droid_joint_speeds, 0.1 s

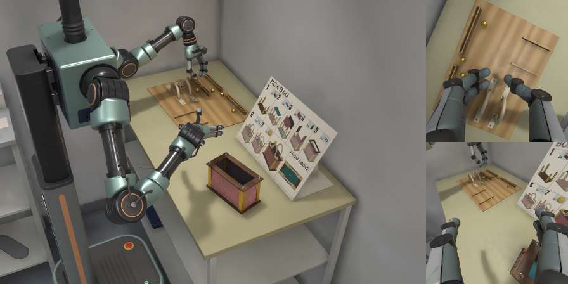R joints -21 46 137 70 -48 60, 411 -153 216, 50 71 -50, 82 -58 0, 126, tips 0 -75 146, 12 74 147, -12 74 147. L joints 38 15 76 31 -107 25, 613 277 159, 12 -29 -95, -92 -38 0, 24, tips 0 21 146, 12 -19 147, -12 -20 147. Torso joints 804. Base. Camera -200 -1397 1251, 37 69 -62, 89 -46 1

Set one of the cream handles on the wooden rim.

[-0.02, 0.03, 0.00, 0.01, 0.04, 0.00, 0.00, 0.000, 0.000, 0.000, 0.000, 0.000, 0.000, 0.000, 0.000, 0.000, -0.08, 0.21, -0.01, 0.32, 0.05, -0.20, 0.81, 0.000, 0.000, 0.000, 0.000, 0.000, 0.000, 0.000, 0.000, 0.000, 0.000, 0.000, 0.000, 0.00]
